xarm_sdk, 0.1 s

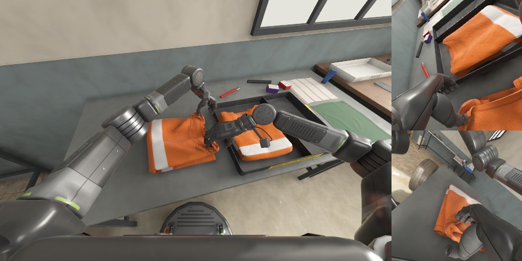R 382 -93 70, -1 18 -98, -4 98 18, 66, tips 15 7 124, 21 87 125, 4 87 125, -12 88 122, -28 90 109. L 582 -49 69, -9 20 -98, -40 89 22, 64, tips 15 -7 125, 21 -87 125, 4 -87 125, -13 -87 122, -28 -90 109. Base. Head 0 50. Camera 95 -2 561, 60 0 -80, 0 -100 0
right.set_servo_cartesian([382.5, -92.9, 70.4, 169.4, -0.2, -177.7])
right.set_gripper_position(581)
right.move_thumb(14.8, 6.8, 124.2)
right.move_index(20.8, 87.4, 125.4)
right.move_middle(4.1, 87.4, 125.2)
right.move_ring(-12.5, 88.4, 121.7)
right.move_little(-28.0, 90.2, 108.9)
left.set_servo_cartesian([581.9, -49.3, 68.9, 167.5, 0.0, -156.0])
left.set_gripper_position(569)
left.move_thumb(14.7, -7.5, 124.9)
left.move_index(20.8, -86.8, 125.5)
left.move_middle(4.0, -86.8, 125.5)
left.move_ring(-12.8, -87.3, 121.9)
left.move_little(-27.6, -90.2, 108.9)
base.move(0.0, 0.0, 0.0)
head.move(0.1, 50.1)

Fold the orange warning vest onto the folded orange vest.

right.set_servo_cartesian([381.7, -95.7, 94.1, 172.3, -0.3, -182.2])
right.set_gripper_position(614)
right.move_thumb(14.9, 4.6, 124.1)
right.move_index(20.8, 89.0, 125.3)
right.move_middle(4.1, 89.7, 125.2)
right.move_ring(-12.4, 90.0, 121.6)
right.move_little(-27.7, 90.5, 108.9)
left.set_servo_cartesian([583.2, -51.2, 93.4, 170.8, 0.0, -151.5])
left.set_gripper_position(618)
left.move_thumb(14.7, -4.3, 124.8)
left.move_index(20.8, -89.5, 125.4)
left.move_middle(4.1, -88.2, 125.4)
left.move_ring(-12.8, -90.0, 121.8)
left.move_little(-27.3, -90.7, 109.1)
